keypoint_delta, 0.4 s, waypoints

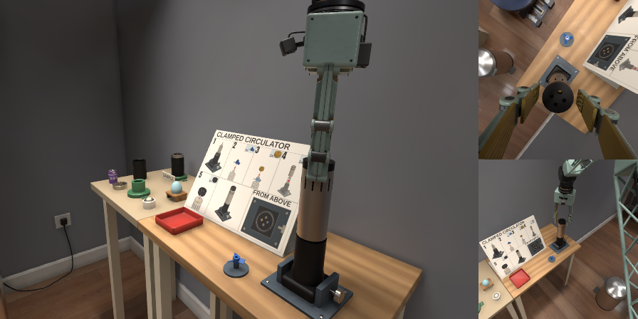R 152 118 491, -1 100 0, 31 1 95, 78. Camera 395, 1 23 97, 100 -3 0

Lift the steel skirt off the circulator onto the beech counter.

R498535499515501540491500463
